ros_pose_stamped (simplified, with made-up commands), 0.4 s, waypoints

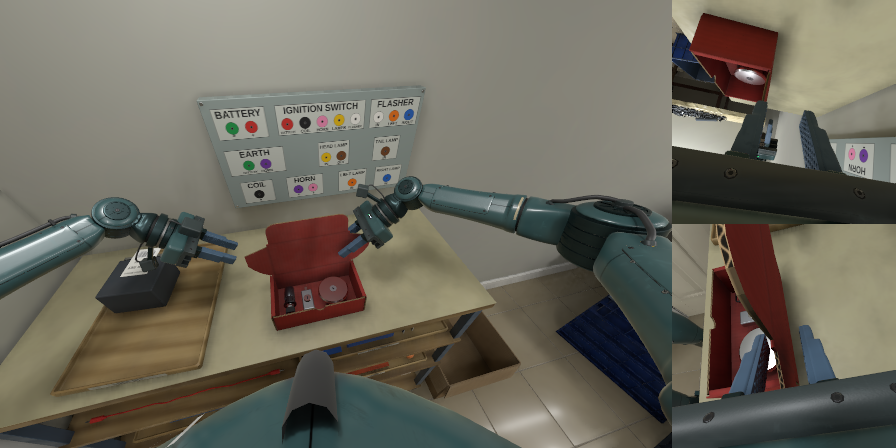R 509 -51 124, -13 75 -64, 99 17 0, 31. L 490 212 148, 12 -76 -64, 99 16 0, 34. Base. Camera 113 -6 553, 75 -6 -66, -7 -100 0
right_pose: {position: {x: 0.5092, y: -0.0511, z: 0.1242}, orientation: {x: -0.585, y: -0.693, z: -0.271, w: 0.323}}
right_gripper: {position: 0.0314}
left_pose: {position: {x: 0.4896, y: 0.2118, z: 0.1485}, orientation: {x: 0.586, y: 0.691, z: -0.275, w: 0.322}}
left_gripper: {position: 0.0344}
base: {forward: 0.0000, left: 0.0000, turn_left: 0.000}

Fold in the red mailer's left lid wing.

right_pose: {position: {x: 0.5087, y: -0.0523, z: 0.1244}, orientation: {x: -0.586, y: -0.692, z: -0.272, w: 0.323}}
left_pose: {position: {x: 0.5076, y: 0.2104, z: 0.1445}, orientation: {x: 0.586, y: 0.692, z: -0.272, w: 0.322}}
base: {forward: -0.0002, left: -0.0003, turn_left: 0.000}
